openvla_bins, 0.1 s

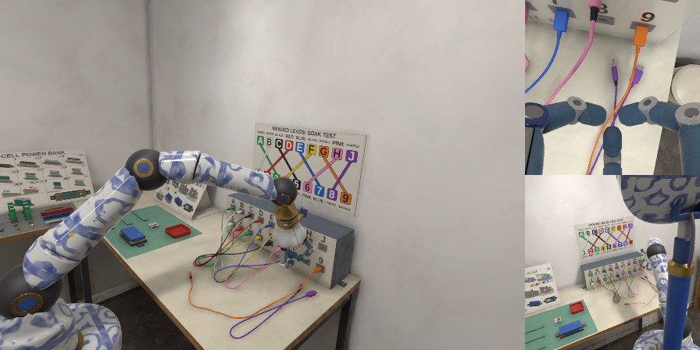R 94 255 817, 17 85 50, 44 39 -81, 14, tips 0 -15 133, 13 7 133, -13 7 133. Base. Camera 561, 6 -97 -24

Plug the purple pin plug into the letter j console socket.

129 133 129 128 128 128 26 128 128 128 128 128 128 128 128 128 128 128 128
